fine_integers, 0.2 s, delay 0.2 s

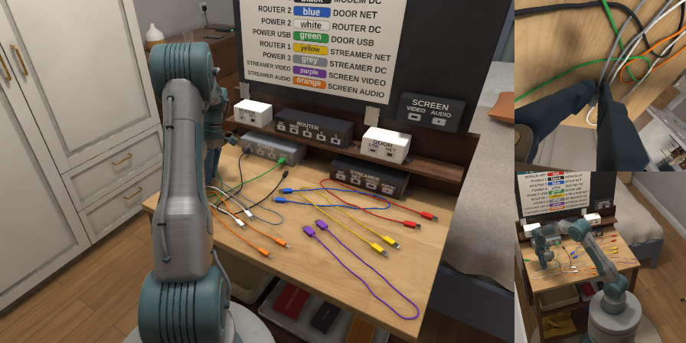R 510 272 31, -30 4 -95, -95 -10 29, 10. Base. Camera -217 -268 645, 74 37 -56, 42 -91 -5
50956,27167,3089,21766,-19843,-3772,1033,0,0,0

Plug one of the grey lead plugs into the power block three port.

52213,26063,4842,19509,-22472,-3974,654,3,-4,-1
